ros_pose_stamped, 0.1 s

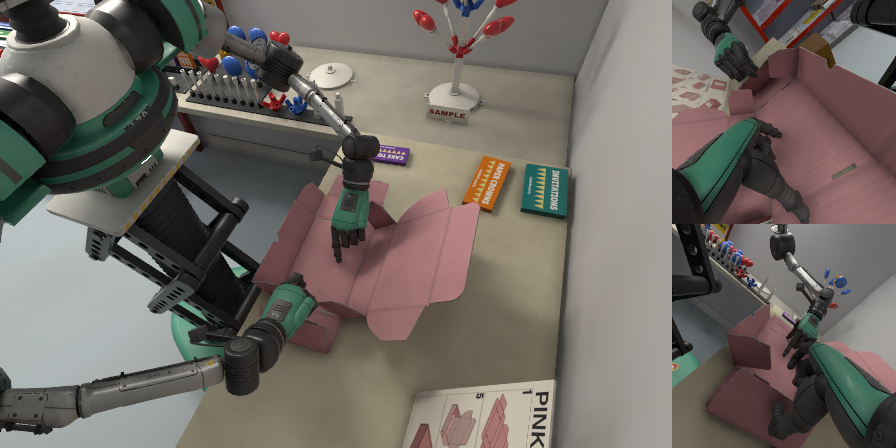R 398 -116 61, 0 32 -95, -4 95 32, 35, tips 15 12 109, 15 81 110, 6 43 74, -10 40 66, -21 39 59. L 418 101 13, 2 -2 -100, -2 100 -2, 75, tips 15 17 121, 16 -102 125, 6 -44 74, -10 -40 66, -22 -39 59. Base. Camera 670 -374 773, -30 53 -79, 92 37 -11
right_pose: {position: {x: 0.3984, y: -0.1156, z: 0.0607}, orientation: {x: -0.018, y: 0.987, z: 0.161, w: 0.001}}
right_gripper: {position: 0.0350}
right_thumb: {thumb_x: 0.0154, thumb_y: 0.0120, thumb_z: 0.1094}
right_index: {index_x: 0.0152, index_y: 0.0807, index_z: 0.1100}
right_middle: {middle_x: 0.0061, middle_y: 0.0435, middle_z: 0.0739}
right_ring: {ring_x: -0.0099, ring_y: 0.0402, ring_z: 0.0662}
right_little: {little_x: -0.0214, little_y: 0.0392, little_z: 0.0595}
left_pose: {position: {x: 0.4185, y: 0.1009, z: 0.0125}, orientation: {x: -0.013, y: 1.000, z: -0.011, w: 0.009}}
left_gripper: {position: 0.0751}
left_thumb: {thumb_x: 0.0148, thumb_y: 0.0171, thumb_z: 0.1205}
left_index: {index_x: 0.0157, index_y: -0.1024, index_z: 0.1247}
left_middle: {middle_x: 0.0063, middle_y: -0.0436, middle_z: 0.0739}
left_ring: {ring_x: -0.0100, ring_y: -0.0399, ring_z: 0.0658}
left_little: {little_x: -0.0217, little_y: -0.0393, little_z: 0.0595}
base: {forward: 0.0000, left: 0.0000, turn_left: 0.000}

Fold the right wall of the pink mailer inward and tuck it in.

right_pose: {position: {x: 0.4001, y: -0.1258, z: 0.0598}, orientation: {x: -0.019, y: 0.996, z: 0.084, w: 0.004}}
right_gripper: {position: 0.0340}
right_thumb: {thumb_x: 0.0180, thumb_y: 0.0133, thumb_z: 0.1095}
right_index: {index_x: 0.0151, index_y: 0.0807, index_z: 0.1099}
right_middle: {middle_x: 0.0062, middle_y: 0.0435, middle_z: 0.0733}
right_ring: {ring_x: -0.0103, ring_y: 0.0403, ring_z: 0.0656}
right_little: {little_x: -0.0208, little_y: 0.0391, little_z: 0.0588}
left_pose: {position: {x: 0.4152, y: 0.1044, z: -0.0017}, orientation: {x: -0.010, y: 1.000, z: 0.015, w: 0.003}}
left_gripper: {position: 0.0599}
left_thumb: {thumb_x: 0.0154, thumb_y: 0.0163, thumb_z: 0.1205}
left_index: {index_x: 0.0177, index_y: -0.0910, index_z: 0.1269}
left_middle: {middle_x: 0.0063, middle_y: -0.0437, middle_z: 0.0740}
left_little: {little_x: -0.0214, little_y: -0.0393, little_z: 0.0596}
